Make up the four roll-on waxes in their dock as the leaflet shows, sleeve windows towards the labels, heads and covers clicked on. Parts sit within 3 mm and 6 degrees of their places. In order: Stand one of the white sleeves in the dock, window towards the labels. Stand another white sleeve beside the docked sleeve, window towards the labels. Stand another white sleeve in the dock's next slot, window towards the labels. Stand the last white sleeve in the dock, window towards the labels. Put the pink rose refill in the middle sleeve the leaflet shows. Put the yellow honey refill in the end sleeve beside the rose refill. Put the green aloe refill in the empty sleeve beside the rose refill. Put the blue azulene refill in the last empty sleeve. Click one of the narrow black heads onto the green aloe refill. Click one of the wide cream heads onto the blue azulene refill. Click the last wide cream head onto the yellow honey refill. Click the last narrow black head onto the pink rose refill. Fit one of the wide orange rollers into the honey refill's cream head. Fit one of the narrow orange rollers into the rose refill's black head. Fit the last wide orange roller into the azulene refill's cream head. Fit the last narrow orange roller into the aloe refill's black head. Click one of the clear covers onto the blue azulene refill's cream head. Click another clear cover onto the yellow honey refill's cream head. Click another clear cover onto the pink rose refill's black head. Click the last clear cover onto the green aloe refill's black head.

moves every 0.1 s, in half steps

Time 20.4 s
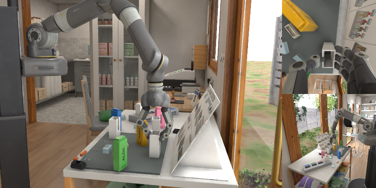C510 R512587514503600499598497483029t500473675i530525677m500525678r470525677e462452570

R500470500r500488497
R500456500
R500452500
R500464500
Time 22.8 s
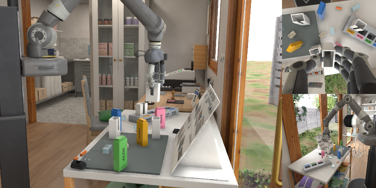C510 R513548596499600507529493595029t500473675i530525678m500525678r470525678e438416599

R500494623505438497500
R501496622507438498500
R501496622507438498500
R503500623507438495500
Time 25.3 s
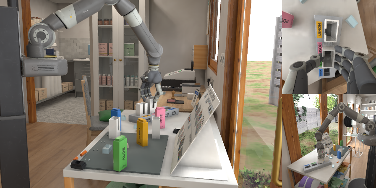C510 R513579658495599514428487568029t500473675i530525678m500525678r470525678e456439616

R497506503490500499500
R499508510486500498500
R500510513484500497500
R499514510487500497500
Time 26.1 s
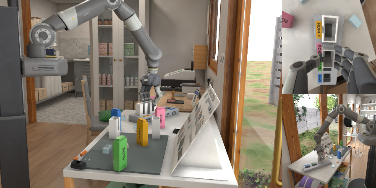C510 R512585660496600503427495569029t500473675i530525678m500525678r470525678e455444627

hold
Rt500520493i500488496m500487496r500487496
R500500500
hold
Rt500510497i500494498m500493498r500494498
Rt500501500i500500501m500500501r500500501
Rt500499500i500502500m500502500r500502500
Rt500498500i500503500m500503500r500503500
Rt500497499i500504499m500504499r500504499
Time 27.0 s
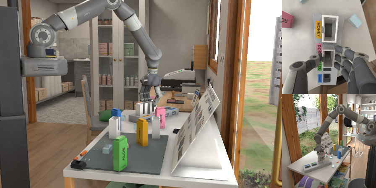C510 R512585660496600503427495569034t500470675i530527678m500527678r470527678e455444627

Rt500493500i500508500m500508500r500507500
Rt500492500m500506500
Rt500495501
Ri500502500m500502500
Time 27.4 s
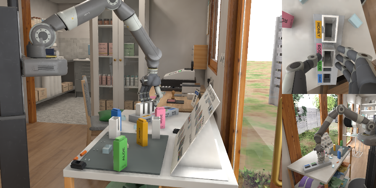C510 R512585660496600503427495569048t500463676i530534678m500534678r470534678e455444627

hold
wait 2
R500478500
R497456495500502500500t500498500i500502500m500502500r500503500
R481450460500516500500e472448484
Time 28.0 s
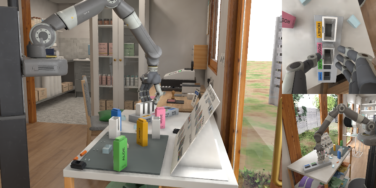C510 R512580660496600503428496569049t500463676i530535678m500535678r470534678e453441626

R463460423500534500500
R455474409497554500500
R455486409496572502500
R456492413497580500500
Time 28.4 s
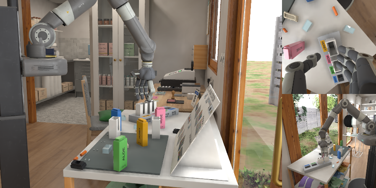C510 R503574642498600503460497592052t500461676i530536678m500536678r470537678e446428621

R458494414497582500500
R458496414496582502500
R459496415497580500500
R458496417497580500500e477478493
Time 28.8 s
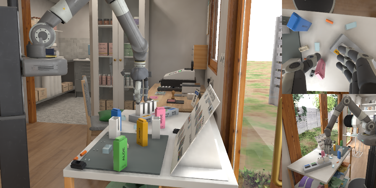C510 R494573623500600502522498598052t500461676i530536678m500536678r470537678e440421617

R456498415497582500500e481482494
R456500415498582499500e485484490
R458500414498580499500
R458498414498580499500
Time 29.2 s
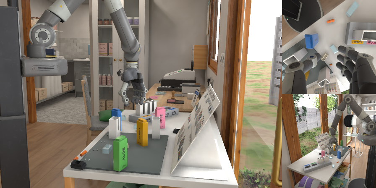C510 R485573604502600501575498566052t500461676i530536678m500536678r470537678e437418614

R458500414500580500500
R458502417500580500500
R456504415500578500500
R455506409500570497500
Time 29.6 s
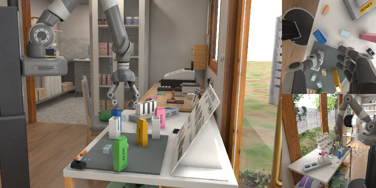C510 R475573585502600500600498509052t500461676i530536678m500536678r470537678e436416608

R454510406500558497500
R463516426500536500500
R478520455500516500500
R490514481
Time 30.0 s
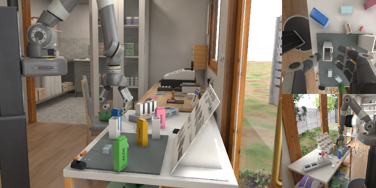C510 R467576569504600500598496479052t500461676i530536678m500536678r470537678e438416596

hold
hold
hold
R500520500
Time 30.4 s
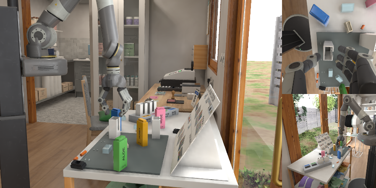C510 R467577569504600499598496479052t500461676i530536678m500536678r470537678e438416595

R498540499499500502500
R498546499
R500540500e528528474
R500524500
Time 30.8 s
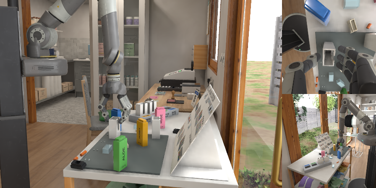C510 R467586568503600499598497479052t500461676i530536678m500536678r470537678e445423590

hold
hold
Rt500504500i500496500m500496500r500496500
Rt500505500i500495500m500495500r500495500
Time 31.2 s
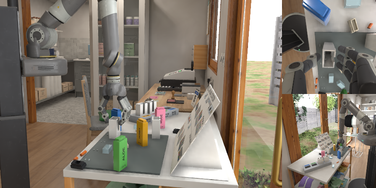C510 R467587568503600499598497479051t500462676i530536678m500536678r470536678e446423589

Rt500505500i500495500m500495500r500495500
Rt500505500i500495500m500495500r500495500
Rt500505500i500495500m500495500r500495500
Rt500505500i500495500m500495500r500495500
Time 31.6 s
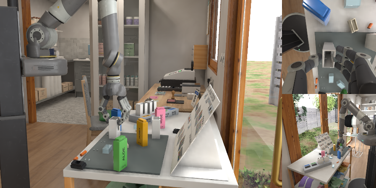C510 R467587568503600499598497479039t500468676i530529678m500529678r470530678e446423589

Rt500505500i500495500m500495500r500495500
Rt500499500i500499500m500495500r500495500
Rt500499500m500495500r500501500
Ri500501500m500495500r500501500
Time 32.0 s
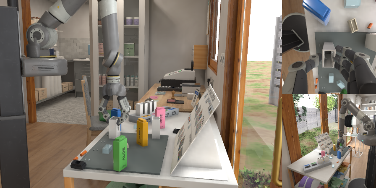C510 R467587568503600499598497479033t500467676i530528678m500523678r470527678e446423589

Rm500495500
Rt500509498i500495499m500497499r500494499
Rt500518494i500490497m500493497r500489497
Rt500525491i500487496m500489496r500486496
Rm500489496
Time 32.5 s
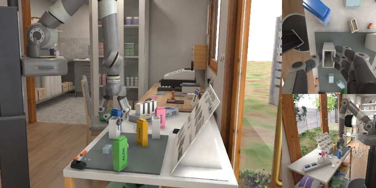C510 R467587568503600499598497479029t500470676i530526678m500522678r470526678e446423589

R500490500i500488497m500489496r500487496
R500470500
R500456500
R499454502
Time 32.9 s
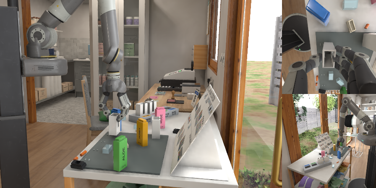C510 R467582568503600499598497479028t500470675i530526678m500521678r470526678e442419594

R500466500
R500484500
hold
hold
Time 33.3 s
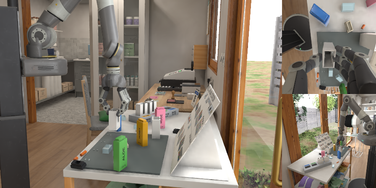C510 R467577569503600499598497479028t500470675i530526678m500521678r470526678e439417597

hold
hold
R503476503
R507448511
R519428537500502500500e440460546
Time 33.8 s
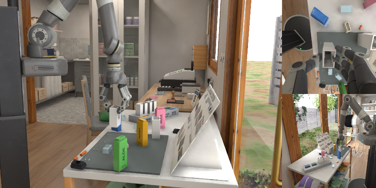C510 R468572569503600499598497479028t500470675i530526678m500521678r470526678e435414601

R533422563497506500500e431460541
R548436583497510500500e443470536
R556454598497512500500e468488546
R561468607497514500500e484502562
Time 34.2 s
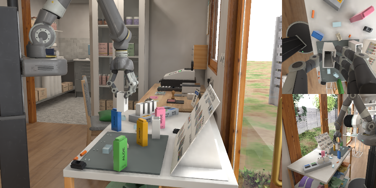C510 R477558586504600497596496472028t500470675i530526678m500521678r470526678e423407610

R561474610497514500500
R558474610496514499500
R558472608497514497500
R560474609498514499500
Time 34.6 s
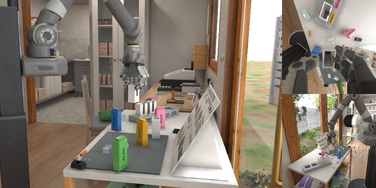C510 R490552610504600494592494462028t500470675i530526678m500521678r470526678e421410625

R560474609498514499500
R559474606497514497500
R559474606497514497500
R558474608497512497500
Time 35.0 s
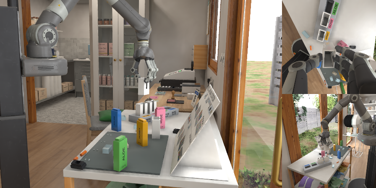C510 R503546634504600491587492452028t500470675i530526678m500521678r470526678e422417639

R560474609498512496500i500487496
R558474608498514496500
R559478606498514499500
R559500603498512499500
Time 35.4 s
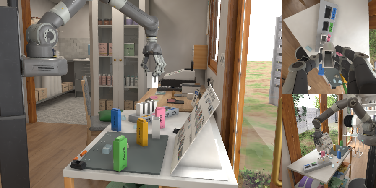C510 R516540658504599488582490443028t500470675i530526678m500521678r470526678e426428650

R553530595498514496500
R540570573498512496500
R527602549498510496500
R516618524501508496500
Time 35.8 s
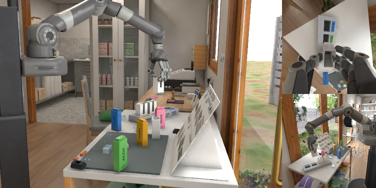C510 R525554675504599485576487436028t500470675i530526678m500521678r470526678e435448659

R508616512501506496500
R503590503
R501562498501502498500
R503530497
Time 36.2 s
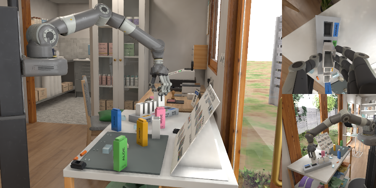C510 R526574677504599485573486434028t500470675i530526678m500521678r470526678e439460663

R500510497
hold
hold
R498506499501500498500
